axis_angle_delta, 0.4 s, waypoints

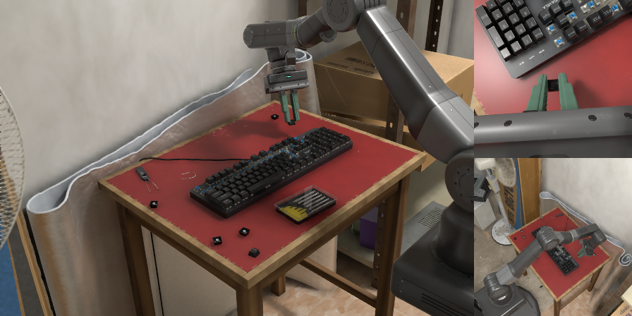R 638 -129 55, -41 24 -88, 48 87 1, 15. Base. Camera -246 918 710, 63 -60 -49, -71 -71 -5

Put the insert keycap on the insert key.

position: -1.8 2.3 1.5; rotation: 0.00 0.00 1.00 31.6; gripper: 1.2
base: 0.0 0.0 0.0
